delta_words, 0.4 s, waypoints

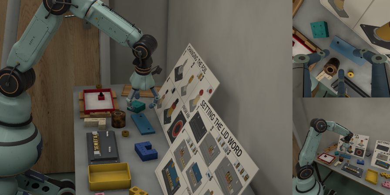R -12 813 1696, -6 98 21, 28 22 -94, 68, tips 0 -42 144, 36 21 144, -36 21 144. Base. Camera 901, 1 42 91, 100 -1 0

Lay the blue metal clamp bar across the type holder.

R right 5 down 53 away 5 tipaway 1 close 1t500501500i500500500m500500500 B500500500
